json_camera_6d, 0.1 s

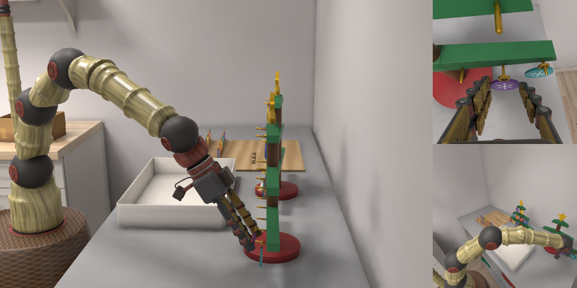R 71 209 1100, 54 83 14, -16 26 -95, 47. Base. Camera 1410, -3 -96 -26
{"arm": {"position": [0.071, 0.209, 1.100], "rotation": [0.825, -0.498, -0.269, -0.155, 0.257, -0.954], "gripper": 0.047}, "base": [0.000, 0.000, 0.000]}

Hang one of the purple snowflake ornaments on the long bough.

{"arm": {"position": [0.080, 0.211, 1.099], "rotation": [0.822, -0.500, -0.272, -0.154, 0.264, -0.952], "gripper": 0.043}, "base": [0.000, 0.000, 0.000]}
